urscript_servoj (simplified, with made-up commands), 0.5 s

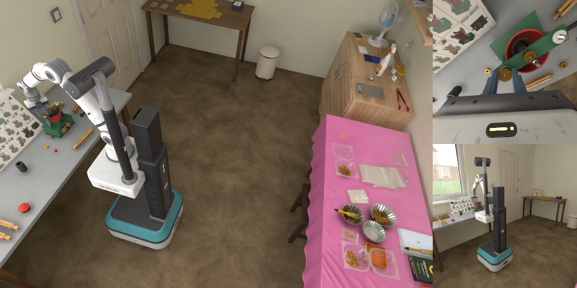R joints 8 31 97 0 51 -158, 607 -78 192, 0 0 -100, -51 -86 0, 27. Torso joints 486. Base. Camera -667 831 1441, 12 -63 -77, -96 -27 7
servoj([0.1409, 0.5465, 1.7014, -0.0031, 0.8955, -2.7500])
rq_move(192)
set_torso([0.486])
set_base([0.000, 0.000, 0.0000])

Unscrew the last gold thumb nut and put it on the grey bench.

servoj([0.1414, 0.5468, 1.6940, 0.0000, 0.9087, -2.6398])
rq_move(157)
